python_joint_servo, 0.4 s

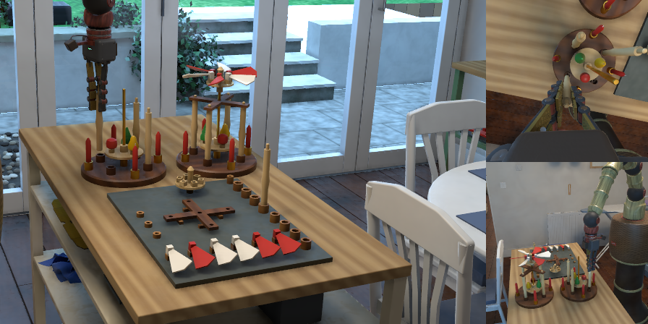R joints -29 33 31 77 0 39 24, 592 313 985, 0 0 -100, 8 -100 0, 14. Torso joints 381. Base. Camera -308 -1543 1561, 56 75 -33, 81 -58 5
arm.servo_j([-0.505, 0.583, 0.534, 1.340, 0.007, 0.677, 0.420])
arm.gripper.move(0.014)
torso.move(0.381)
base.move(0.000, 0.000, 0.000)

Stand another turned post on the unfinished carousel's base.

arm.servo_j([-0.502, 0.606, 0.537, 1.326, 0.007, 0.664, 0.418])
arm.gripper.move(0.010)
